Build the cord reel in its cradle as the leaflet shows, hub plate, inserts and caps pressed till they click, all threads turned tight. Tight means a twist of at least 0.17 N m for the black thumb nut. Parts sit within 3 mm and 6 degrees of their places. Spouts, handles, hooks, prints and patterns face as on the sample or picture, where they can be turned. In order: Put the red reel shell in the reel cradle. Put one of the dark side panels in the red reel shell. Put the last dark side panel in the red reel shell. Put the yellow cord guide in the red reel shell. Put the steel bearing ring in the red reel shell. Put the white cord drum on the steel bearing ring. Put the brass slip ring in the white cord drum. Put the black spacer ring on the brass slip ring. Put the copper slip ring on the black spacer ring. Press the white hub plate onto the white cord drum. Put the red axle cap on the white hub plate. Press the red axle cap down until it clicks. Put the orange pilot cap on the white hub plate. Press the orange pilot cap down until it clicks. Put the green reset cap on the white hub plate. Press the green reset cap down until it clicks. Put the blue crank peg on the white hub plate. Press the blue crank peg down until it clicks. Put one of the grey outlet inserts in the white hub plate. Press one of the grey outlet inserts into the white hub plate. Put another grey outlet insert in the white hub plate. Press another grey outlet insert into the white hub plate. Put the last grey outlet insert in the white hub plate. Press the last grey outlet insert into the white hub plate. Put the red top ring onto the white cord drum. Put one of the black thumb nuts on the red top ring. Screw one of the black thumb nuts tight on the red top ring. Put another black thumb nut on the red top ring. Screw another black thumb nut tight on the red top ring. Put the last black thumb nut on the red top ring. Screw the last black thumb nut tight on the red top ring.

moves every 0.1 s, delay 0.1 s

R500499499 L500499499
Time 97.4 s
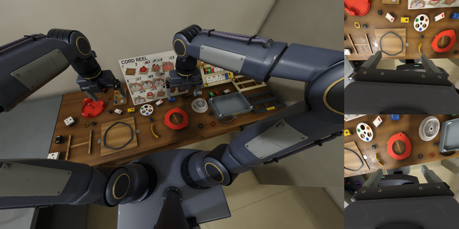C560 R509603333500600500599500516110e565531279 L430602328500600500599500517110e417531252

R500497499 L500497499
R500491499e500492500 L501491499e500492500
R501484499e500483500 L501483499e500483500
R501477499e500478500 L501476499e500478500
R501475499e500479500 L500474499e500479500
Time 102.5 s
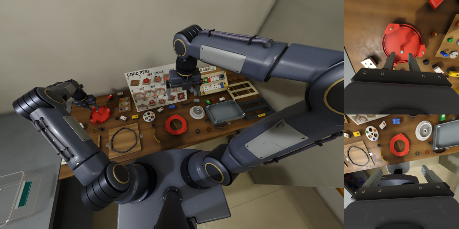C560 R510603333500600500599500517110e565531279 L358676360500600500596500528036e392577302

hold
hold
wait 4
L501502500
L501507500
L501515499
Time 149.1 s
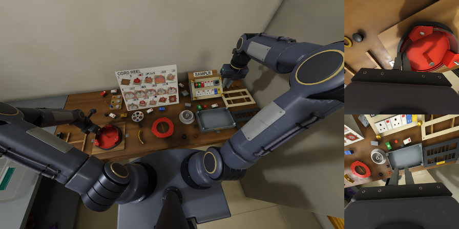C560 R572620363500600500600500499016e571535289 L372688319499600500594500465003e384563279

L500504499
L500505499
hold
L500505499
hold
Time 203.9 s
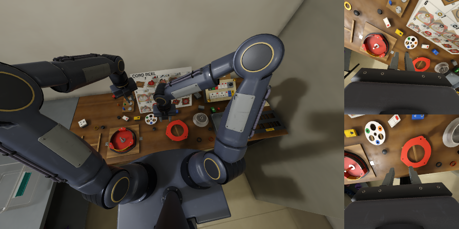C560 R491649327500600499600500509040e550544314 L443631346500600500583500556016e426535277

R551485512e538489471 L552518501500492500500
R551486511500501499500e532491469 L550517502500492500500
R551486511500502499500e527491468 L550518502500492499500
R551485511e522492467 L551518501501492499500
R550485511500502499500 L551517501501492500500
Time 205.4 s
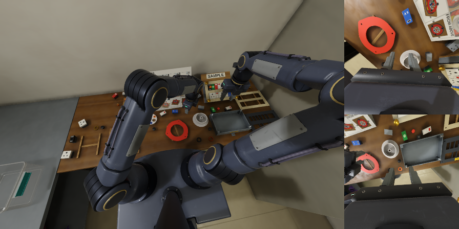C560 R575626347499600500600501501040e576534276 L527662350500600500548500588038e481558301

R547486510 L544516501500492499500
R539489509 L536513500501493499500
R527491506 L525510500501494499500
R516494503500501500500 L517510500500496499500
R507497501 L514517500
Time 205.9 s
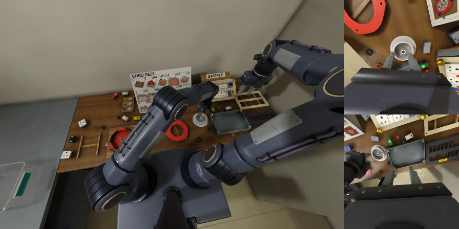C560 R595620352500600500600500500040e578536280 L546670350500600500536500593038e496574301

L515524500
L511525499
L504520499
L500512500
L499506499
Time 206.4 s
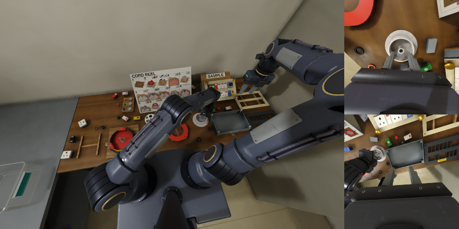C560 R597620353500600499600500499040e579536280 L552682351500600500535500594038e501586303

L499503499
hold
hold
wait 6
R497499498
hold
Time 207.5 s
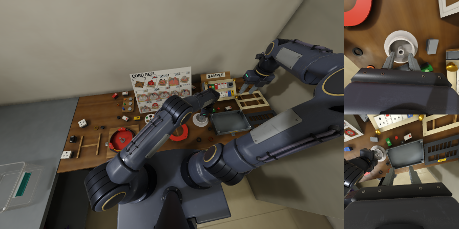C560 R597620353500600499600500499040e579536280 L552683351500600500535500594038e501588303

hold
hold
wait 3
L499504498
L499510497
L499517498
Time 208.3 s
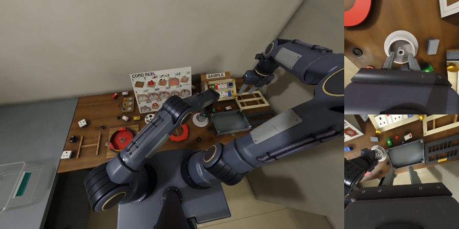C560 R596620352500600499600500499040e579536280 L552685351500600500535500594038e502588303

L499520498
L499517498
L500510499
hold
hold
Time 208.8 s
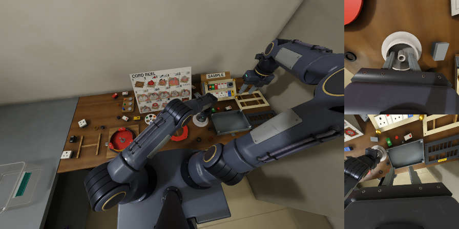C560 R596620352500600499600500499040e579536280 L552693350500600500535500594038e503594304

L499499499501500500475
hold
L499499499500500500500
hold
hold
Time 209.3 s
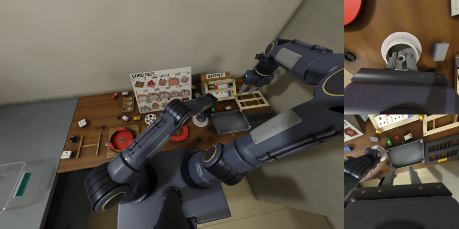C560 R596620352500600499600500499040e579536280 L552693350500600500535500594020e503594304

hold
hold
L499499498500500500494
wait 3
L500493499
L499485499
L499473499
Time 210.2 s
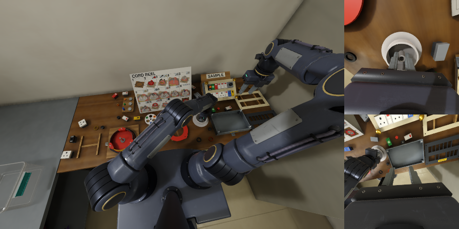C560 R596620352500600499600500499040e579536280 L552692350500600500535500594018e503593304

L497463498
L488461495
L477466493
L464477489
L454488485e473461498
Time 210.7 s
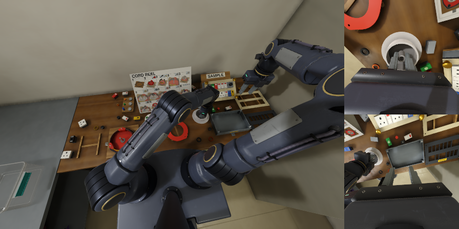C560 R596620352500600499600500499040e579536280 L547675349500600500535500594018e498577301

L449494484
L449496484
L448497484
L447497483
L448497483
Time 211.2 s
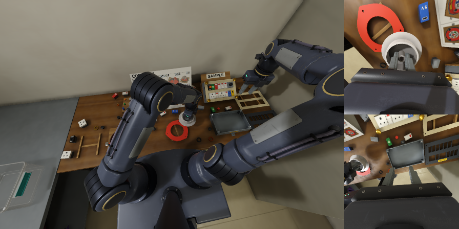C560 R596620352500600499600500499040e579536280 L521672341500600500535500594018e483558299

L448498484
L449498484
L448497483
L448496483
L448497483
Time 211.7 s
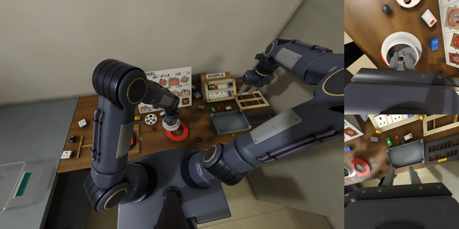C560 R596620352500600499600500499040e579536280 L493671332500600500535500594018e467547296

L449497484
L449497484e466490494
L449497484e465491493
L449498484e467492492
L448497484e467493490
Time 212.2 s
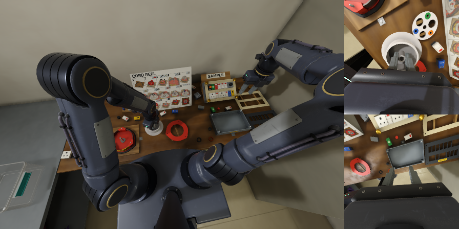C560 R597620352500600499600500499040e579536280 L466669324500600500535500594018e449541292

L449497484e466494488
L448497483
L449497483
L448497483
L449498484
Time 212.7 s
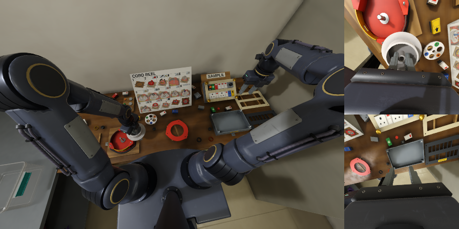C560 R597620352500600499600500499040e580536280 L438668315500600500535500594018e430537285

L454498485
L460499487
L473505492
R500499499 L484510495
L494510498
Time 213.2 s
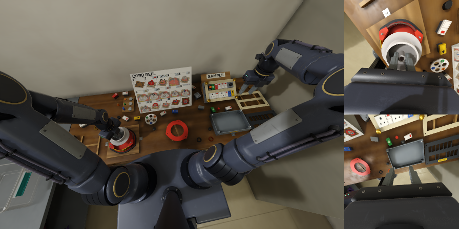C560 R597620353500600499600500499040e580536281 L416668308501600500535500594018e417538278

L499507499
L500505499
L500504499
L500503499
hold
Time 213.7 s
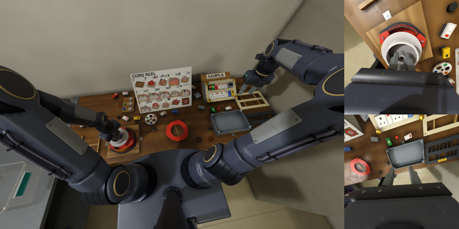C560 R597620353500600499600500499040e580536280 L414673308500600500535500594018e416540282

hold
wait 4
L501500499
L503501499
hold
L501501499
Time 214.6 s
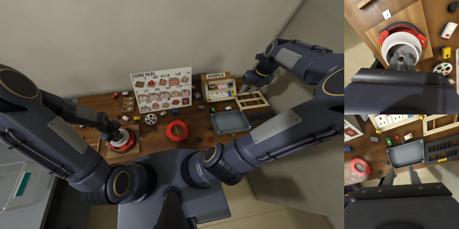C560 R597620353500600499600500499040e580536280 L415673308500600500535500594018e416540283

L500502498
L500503498
L499502499
L499502499
L500502499
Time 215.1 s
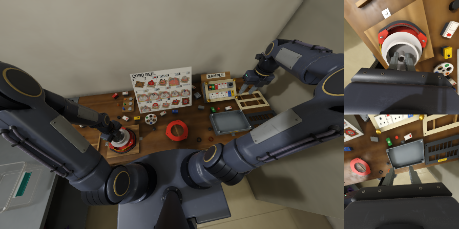C560 R597620353500600499600500499040e580536280 L415675308500600500535500594018e416541284

L500502499
L500502499
L500503499
L500505499
L500507499
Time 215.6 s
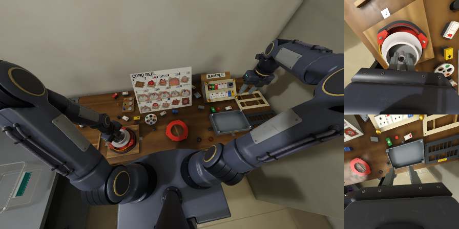C560 R597620353500600499600500499040e580536280 L415676308500600500535500594018e416542286

L500511499
L500515499
L500516499
L500514499
L499511499
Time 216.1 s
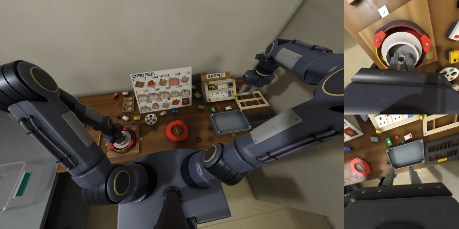C560 R597620352500600499600500499040e580536280 L415683308500600500535500594018e416548293

L499508499
L500505499
L500503499
hold
hold
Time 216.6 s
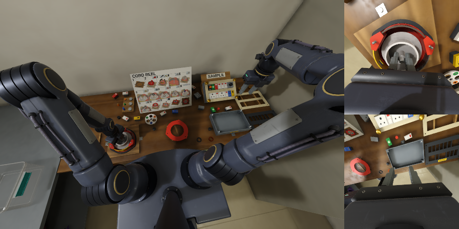C560 R597620352500600499600500499040e580536280 L415687308500600500535500594018e415551297

L500501499500500500514
hold
hold
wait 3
L500499499
hold
